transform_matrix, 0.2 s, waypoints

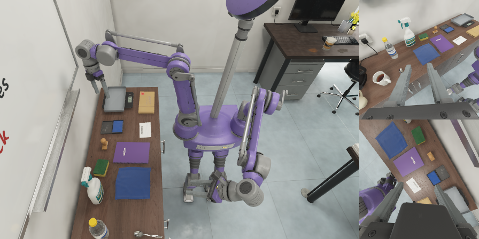R -89 -631 410, 13 12 -98, -63 -76 -18, 73. L 434 -231 392, -38 -68 -62, -88 48 1, 36. Camera 788 -359 1224, -64 10 -76, 9 99 6
right matrix: 0.765 -0.630 0.134 -0.089 -0.643 -0.757 0.116 -0.631 0.028 -0.175 -0.984 0.410; gripper: 0.073
left matrix: -0.293 -0.875 -0.385 0.434 -0.545 0.484 -0.685 -0.231 0.786 0.009 -0.619 0.392; gripper: 0.036

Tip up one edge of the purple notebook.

right matrix: 0.638 -0.750 0.178 -0.098 -0.770 -0.621 0.143 -0.620 0.003 -0.228 -0.974 0.340; gripper: 0.070
left matrix: -0.344 -0.822 -0.453 0.407 -0.514 0.569 -0.641 -0.309 0.785 0.012 -0.619 0.332; gripper: 0.029
